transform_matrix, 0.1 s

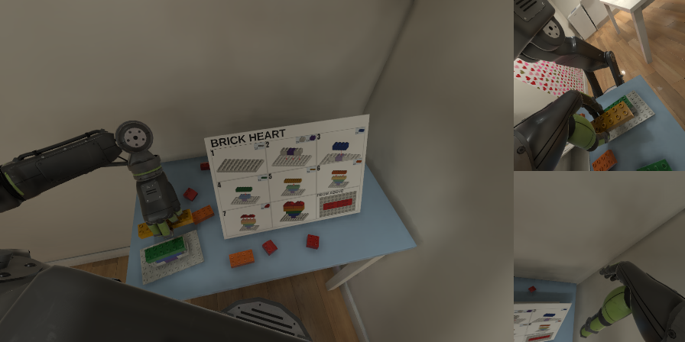R 585 -109 549, -1 0 -100, 100 0 -1, 96, tips 15 -12 123, 21 106 124, 4 106 125, -13 107 122, -28 104 102. L 267 299 118, 2 0 -100, 81 58 1, 27, tips 15 -26 125, 24 -67 125, 7 -68 125, -10 -43 56, -22 -42 51. Base. Camera 96 20 651, 58 15 -80, 25 -97 0
right matrix: 0.000 1.000 -0.006 0.585 1.000 0.000 -0.003 -0.109 -0.003 -0.006 -1.000 0.549; gripper: 0.096; thumb: 0.015 -0.012 0.123; index: 0.021 0.106 0.124; middle: 0.004 0.106 0.125; ring: -0.013 0.107 0.122; little: -0.028 0.104 0.102
left matrix: -0.584 0.812 0.017 0.267 0.812 0.584 0.000 0.299 -0.010 0.014 -1.000 0.118; gripper: 0.027; thumb: 0.015 -0.026 0.125; index: 0.024 -0.067 0.125; middle: 0.007 -0.068 0.125; ring: -0.010 -0.043 0.056; little: -0.022 -0.042 0.051
base: 0.000 0.000 0.000

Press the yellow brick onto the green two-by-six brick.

right matrix: 0.000 1.000 -0.006 0.584 1.000 0.000 -0.003 -0.109 -0.003 -0.006 -1.000 0.550
left matrix: -0.582 0.813 0.011 0.227 0.813 0.582 -0.002 0.293 -0.008 0.007 -1.000 0.112; gripper: 0.012; thumb: 0.016 -0.037 0.121; index: 0.023 -0.061 0.123; middle: 0.006 -0.064 0.123; ring: -0.010 -0.042 0.056; little: -0.021 -0.041 0.052
